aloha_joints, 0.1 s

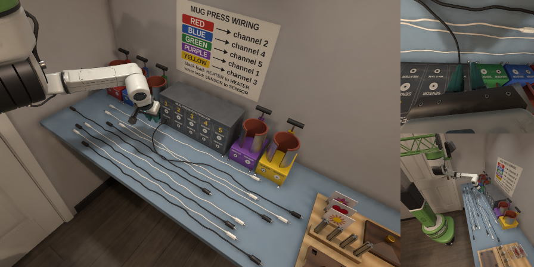R joints -77 59 101 108 -38 -75 -54, 780 112 85, 39 11 -91, -28 96 -1, 20. Torso joints 528. Base. Camera 228 -443 736, 63 36 -69, 55 -83 8
[-1.339, 1.031, 1.768, 1.886, -0.668, -1.306, -0.936, 0.21, 0.528, 0.000, 0.000, 0.000]

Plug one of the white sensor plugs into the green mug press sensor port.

[-1.360, 0.991, 1.725, 1.917, -0.605, -1.464, -1.151, 0.21, 0.528, 0.000, 0.000, 0.000]
